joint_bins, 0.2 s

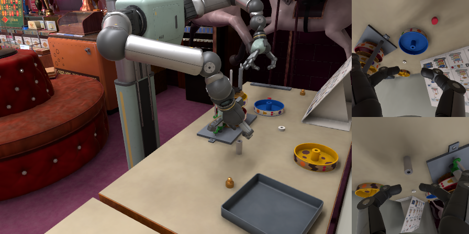R joints 89 53 -104 88 -52 20 -29, 599 -237 889, 11 49 -87, -93 36 8, 34, tips 0 -27 129, 23 102 129, 0 25 131, -23 103 129. L joints 113 69 -117 124 -51 2 12, 514 231 981, 32 -39 -86, 68 73 -8, 42, tips 0 31 129, 23 -102 129, 0 -29 130, -23 -99 132. Torso joints 729. Base. Camera 942 -1075 1385, -54 73 -43, 82 57 -6

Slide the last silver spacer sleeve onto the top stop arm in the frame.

121 126 126 123 133 128 122 68 128 128 128 128 128 128 128 128 128 128 128 128 128 128 128 128 128 128 128 84 128 128 128 128 128 128 128 128 128 128 128 128 128 128 128 128
